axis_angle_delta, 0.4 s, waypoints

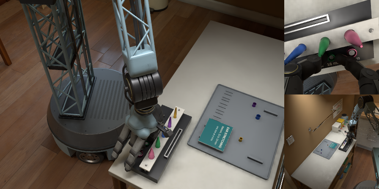R 364 -601 50, 3 1 -100, -66 -75 -2, 14, tips 0 -20 175, 30 106 171, 0 17 177, -30 111 168. Base. Camera 406 -1126 881, -7 66 -75, 100 10 0

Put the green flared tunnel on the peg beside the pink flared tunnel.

position: 0.0 -0.1 1.2; gripper: 1.8; thumb: 0.0 -0.2 0.0; index: 0.0 0.0 0.0; middle: 0.0 0.2 0.0; ring: 0.0 0.0 0.1
base: 0.0 0.0 0.0
